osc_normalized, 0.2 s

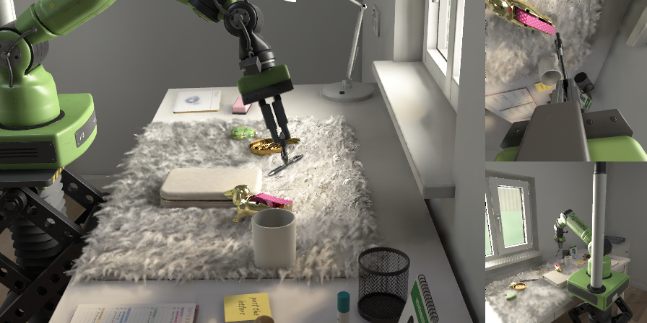R 575 -212 220, 28 -31 -91, 96 19 23, 10. Camera 601 -1466 697, -7 92 -39, 100 6 -5

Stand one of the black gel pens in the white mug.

[0.022, -0.297, 0.061, -0.286, 0.079, 0.186, 0.84]
